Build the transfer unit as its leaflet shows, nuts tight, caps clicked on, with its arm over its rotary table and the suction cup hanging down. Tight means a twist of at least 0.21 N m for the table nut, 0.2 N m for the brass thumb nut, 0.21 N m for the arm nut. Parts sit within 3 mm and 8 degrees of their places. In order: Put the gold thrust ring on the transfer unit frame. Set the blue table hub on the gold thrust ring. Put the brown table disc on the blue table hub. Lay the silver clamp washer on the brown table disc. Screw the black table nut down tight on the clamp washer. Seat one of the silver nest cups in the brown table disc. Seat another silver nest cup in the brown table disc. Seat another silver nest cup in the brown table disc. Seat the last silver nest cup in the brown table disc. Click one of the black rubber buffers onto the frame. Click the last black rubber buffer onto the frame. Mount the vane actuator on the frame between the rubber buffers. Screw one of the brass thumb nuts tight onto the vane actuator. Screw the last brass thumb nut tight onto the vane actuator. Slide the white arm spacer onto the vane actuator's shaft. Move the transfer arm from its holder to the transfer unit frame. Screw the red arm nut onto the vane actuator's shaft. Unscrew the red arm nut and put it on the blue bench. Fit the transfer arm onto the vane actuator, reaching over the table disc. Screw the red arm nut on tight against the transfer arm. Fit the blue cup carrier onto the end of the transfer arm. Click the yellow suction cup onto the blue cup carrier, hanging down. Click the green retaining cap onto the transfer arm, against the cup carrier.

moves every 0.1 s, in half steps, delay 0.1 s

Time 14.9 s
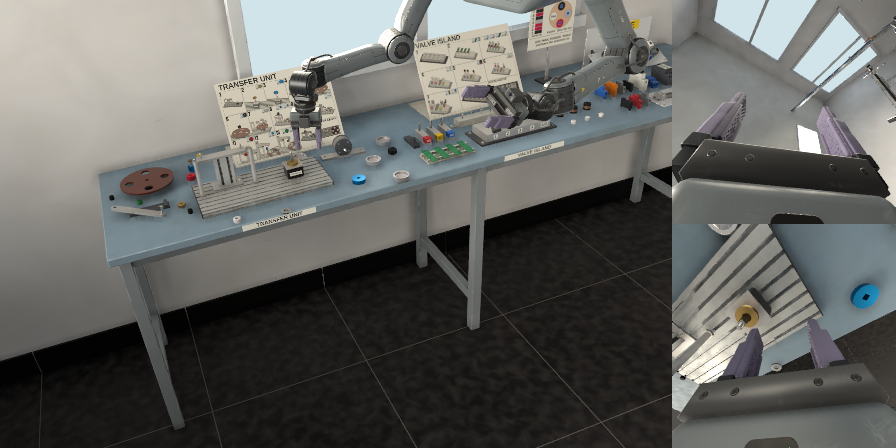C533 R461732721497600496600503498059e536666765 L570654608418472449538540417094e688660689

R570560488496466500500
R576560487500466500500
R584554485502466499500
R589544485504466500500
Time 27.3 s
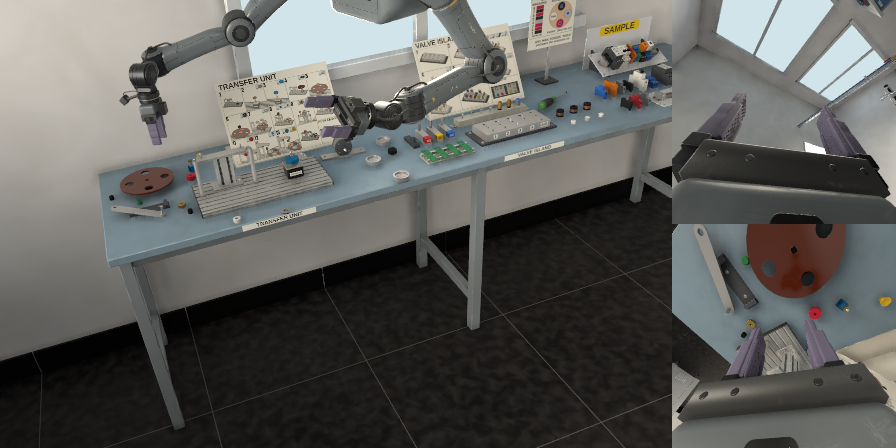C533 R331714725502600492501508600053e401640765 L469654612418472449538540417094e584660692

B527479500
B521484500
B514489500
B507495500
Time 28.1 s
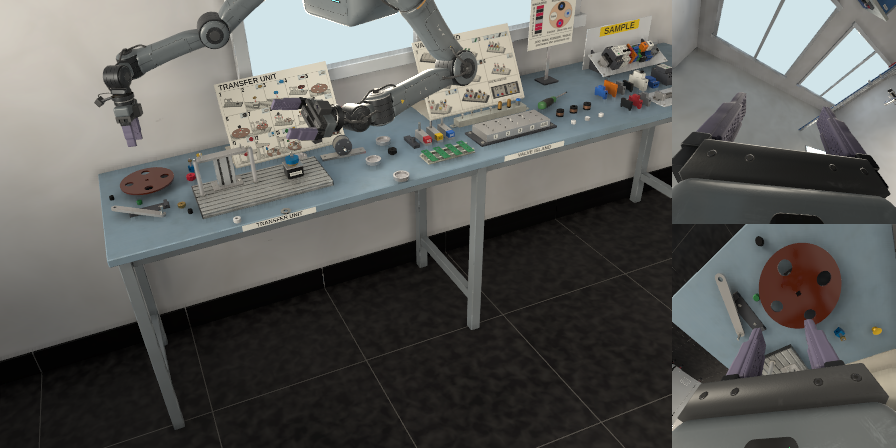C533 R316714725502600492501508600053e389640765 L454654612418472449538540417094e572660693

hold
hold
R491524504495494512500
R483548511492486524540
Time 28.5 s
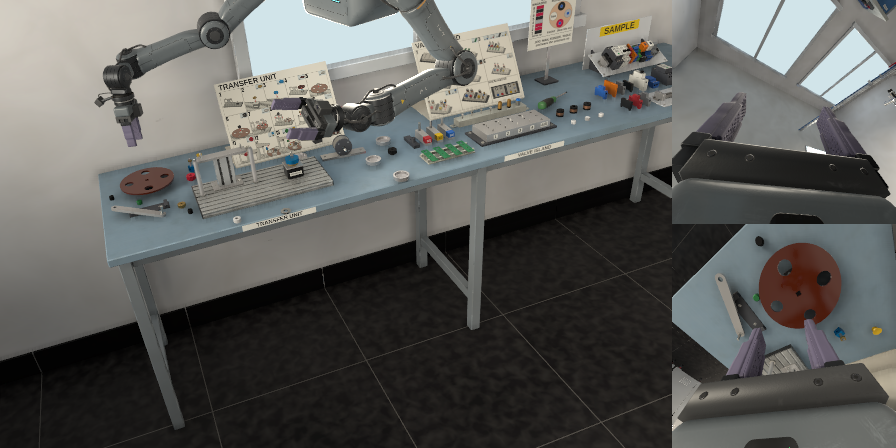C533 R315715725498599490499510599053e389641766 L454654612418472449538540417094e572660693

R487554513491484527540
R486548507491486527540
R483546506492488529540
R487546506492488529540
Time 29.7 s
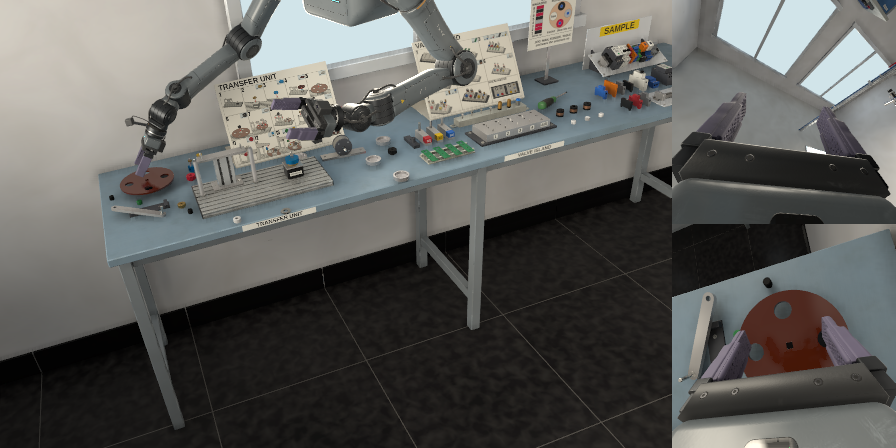C533 R311743730442578476467505594094e409660789 L454654612418472449538540417094e572660693

R509518504503496523500
R504508503503498514500
R501502502
hold
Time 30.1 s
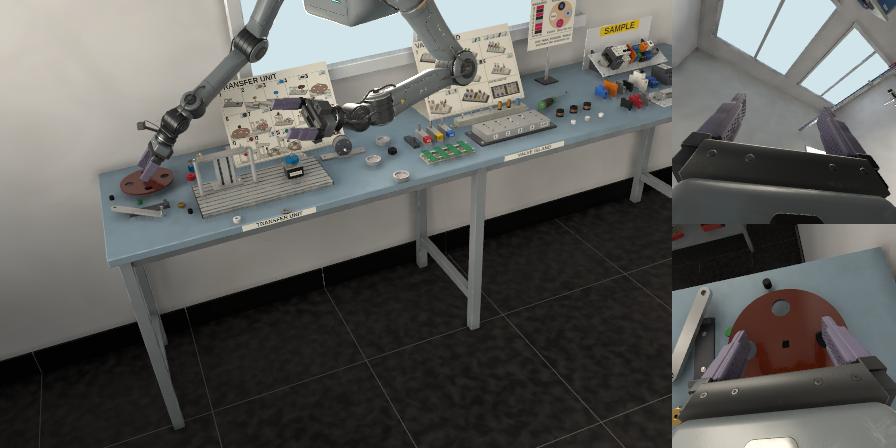C533 R312745730434571475465500594094e413662790 L454654612418472449538540417094e572660693

hold
hold
R498518496
R499532494
R499526494
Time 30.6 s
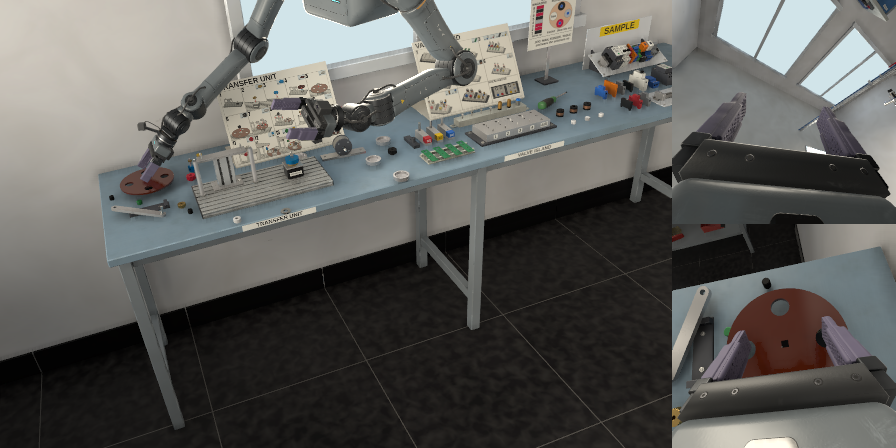C533 R312748730434571475465500594094e412662787 L454654612418472449538540417094e572660693

R499514498
hold
hold
R500500500500498500460
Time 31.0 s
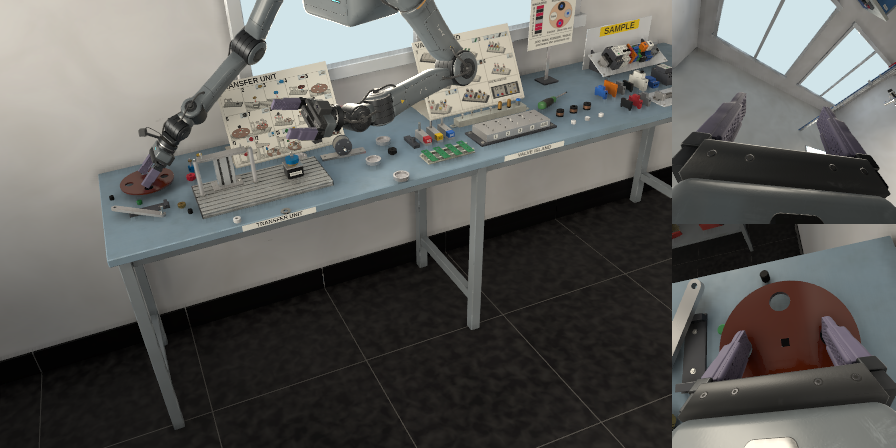C533 R312751730434571475465500594094e411662785 L454654612418472449538540417094e572660693

R500500500500500500460
R500500500500500500460
hold
hold
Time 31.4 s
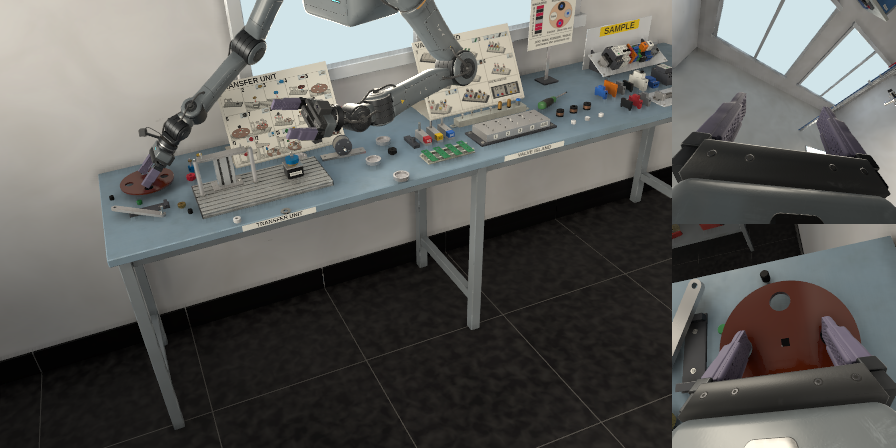C533 R312751730434571475465500594091e411662785 L454654612418472449538540417094e572660693

R501502502500500500490
R501502502500500500490
R501502502500500500490
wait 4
R498478496
R492452488498500501500
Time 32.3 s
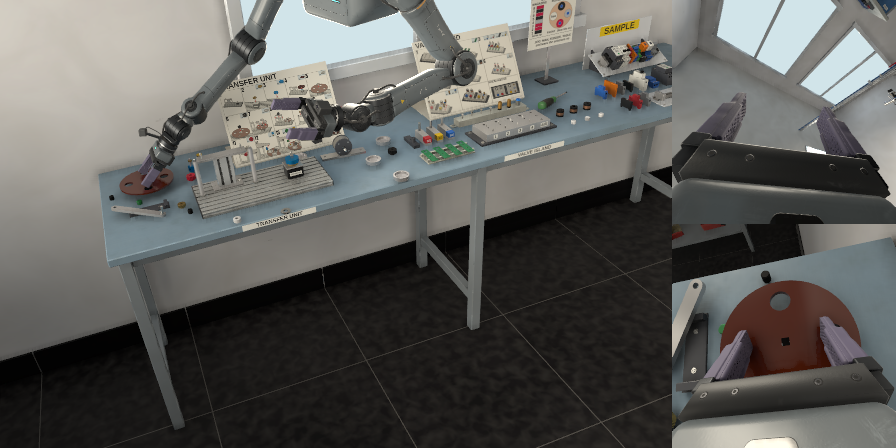C533 R312750730434571475464500593089e412662786 L454654612418472449538540417094e572660693

R479430475498500505500
R471420463496498506500
R469418455495496507500e488492499
R468418458495496507500e489494492
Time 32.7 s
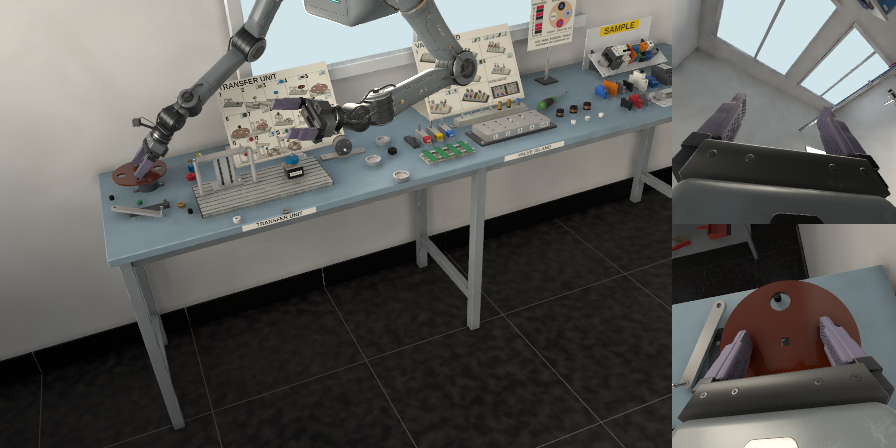C533 R308735724432568473464500593089e410660789 L454654612418472449538540417094e572660693

R470420457497498508500e485492492
R470420457497498508500
R470420457495498507500
R470422461495498507500
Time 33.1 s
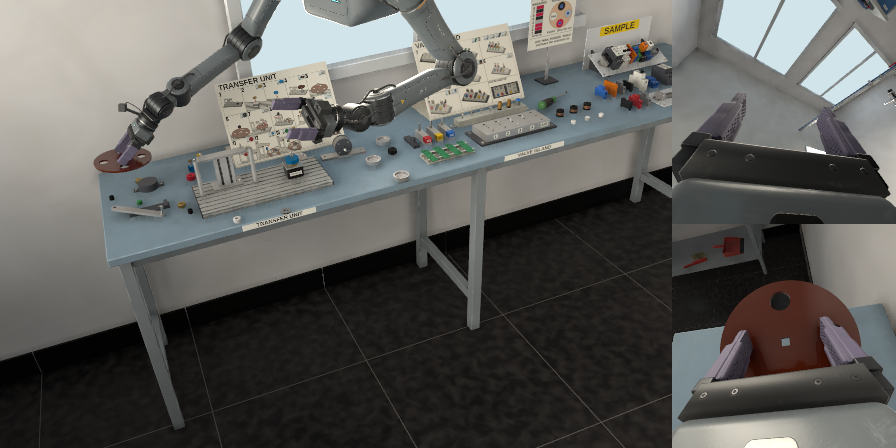C533 R301718714429563470462501592089e406658787 L454654612418472449538540417094e572660693

R475436468496498506500
R481454476498498505500
R490472485
R495486494
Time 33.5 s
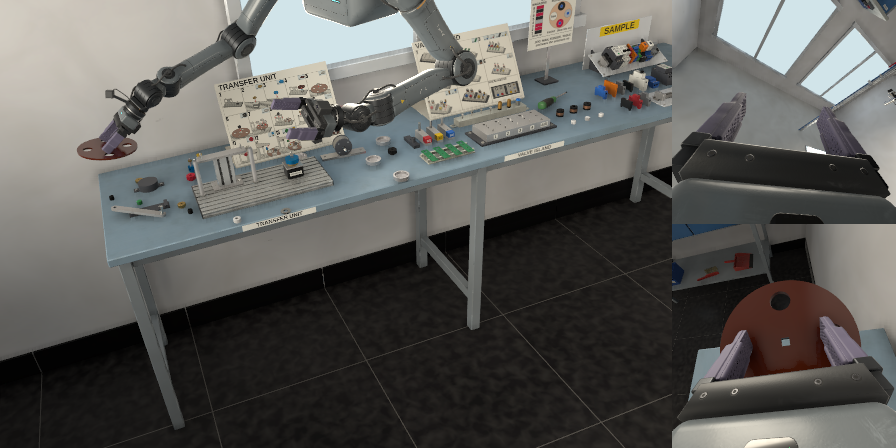C533 R296705708427560467460501592089e403655785 L454654612418472449538540417094e572660693

R499494498
R500498500
hold
hold
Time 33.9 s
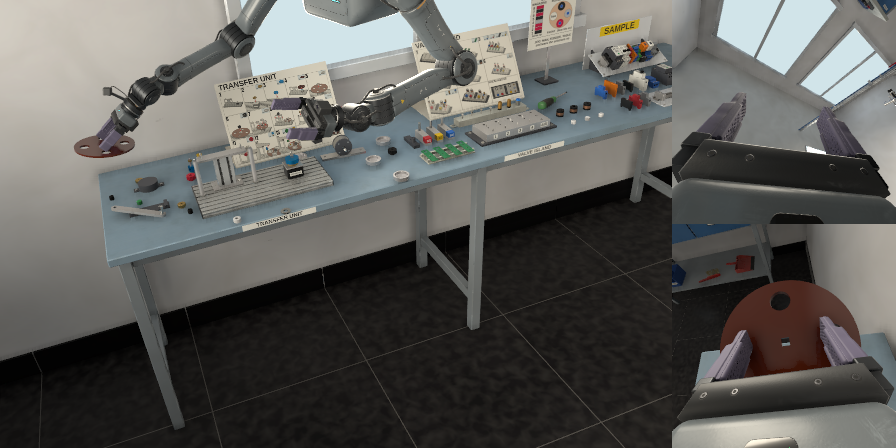C533 R296704707427560467460501592089e402655785 L454654612418472449538540417094e572660693

B499501500
B497505500
B493512500
B488522500
B483531500
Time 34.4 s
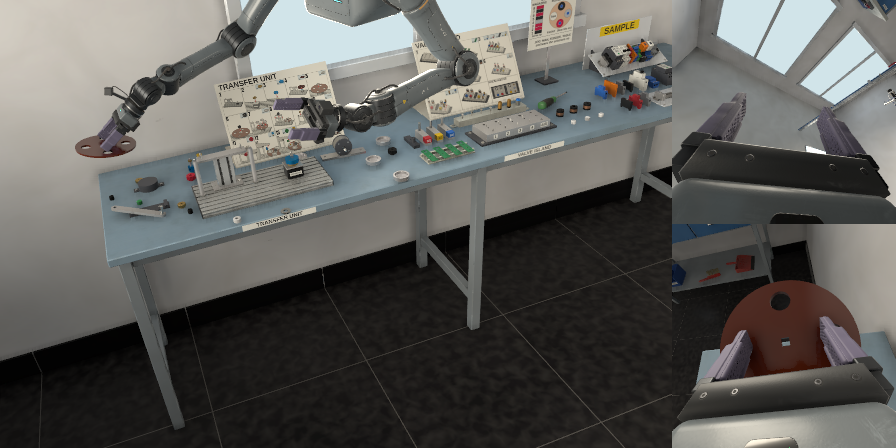C533 R299704706427560467460501592089e408655783 L457654610418472449538540417094e577660690

B479538500
B476545500
B473550500
B470554500
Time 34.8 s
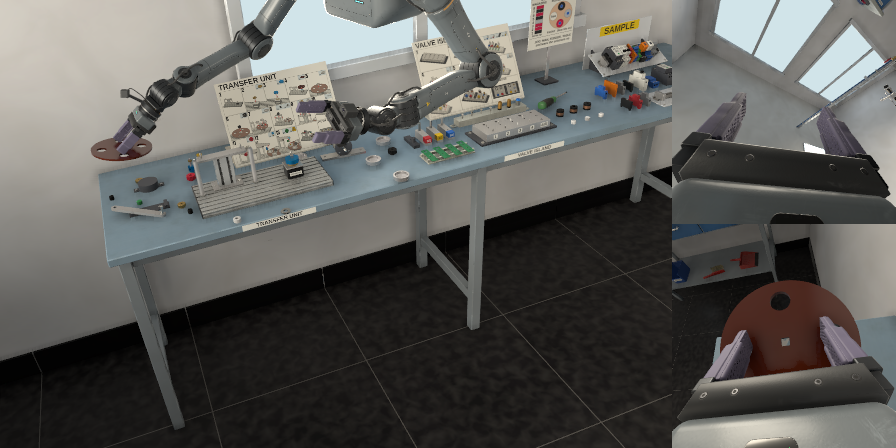C533 R318704697427560467460501592089e427655773 L475654602418472449538540417094e596660681

B468557500
R500500500 B468558499
B468558499
B469557500
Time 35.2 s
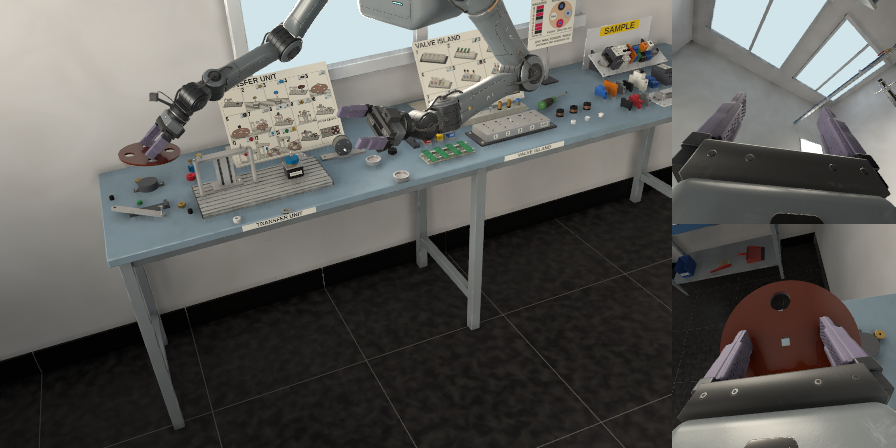C533 R344704685427560468460501592089e454655761 L502654589418472449538540417094e623660668

B471554500
B473550500
B476544500
B479537500
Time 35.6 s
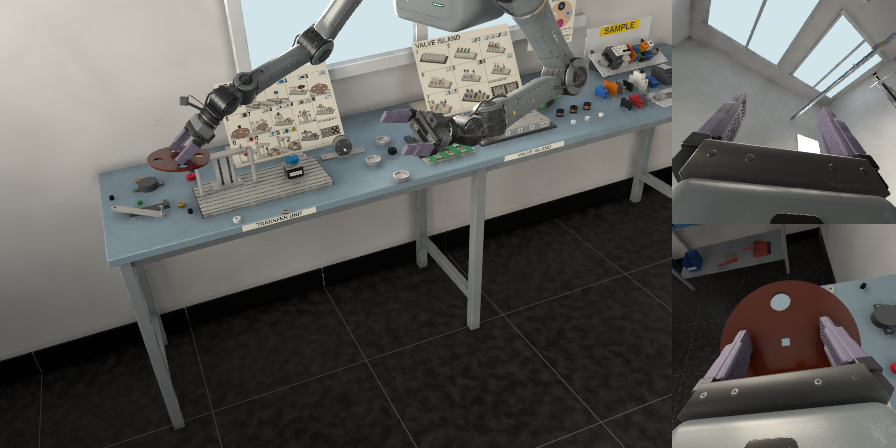C533 R368704673427560468460501592089e477655750 L526654578418472449538540417094e646660657

B483529500
B488521500
B494513500
hold
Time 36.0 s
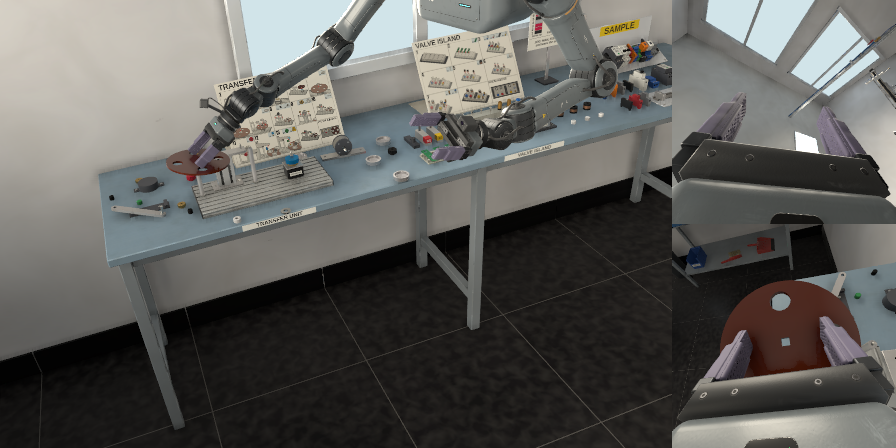C533 R380704667427560468461501592089e487655745 L538654572418472449538540417094e656660652

hold
hold
hold
hold
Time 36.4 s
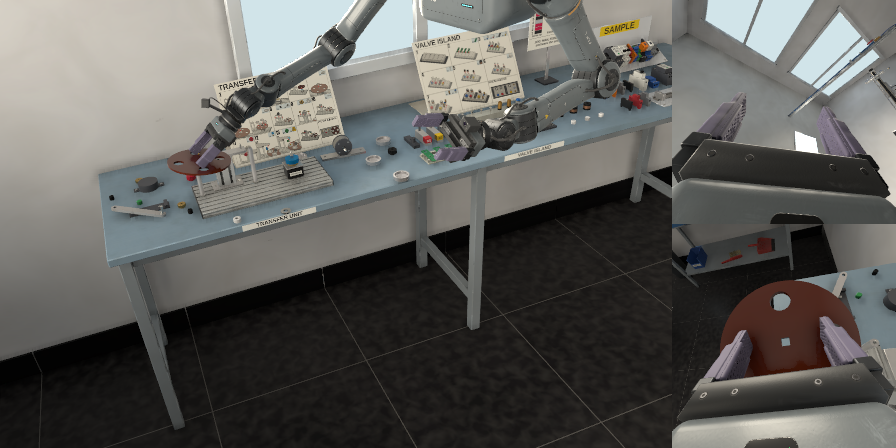C533 R380704667427560468460501592089e487655745 L538654572418472449538540417094e656660652

hold
hold
R538504526497498495500
R575510552496496491500
